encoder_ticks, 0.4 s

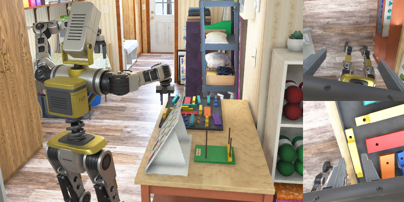R joints 90 21 -109 47 -76 76 8, 598 -215 79, 0 0 -100, 27 -96 0, 34. L joints 142 32 -110 95 -47 97 -122, 381 134 403, 0 0 -100, 0 -100 0, 110. Torso joints 468. Base. Camera -1211 -990 797, 85 41 -34, 43 -90 -3
3069,2287,802,2577,1180,2909,2138,34,3664,2417,794,3133,1515,3151,657,110,468,0,0,2048

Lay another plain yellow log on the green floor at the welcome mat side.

3020,2289,795,2575,1166,2860,2139,34,3664,2417,794,3133,1515,3151,657,110,468,0,0,2048
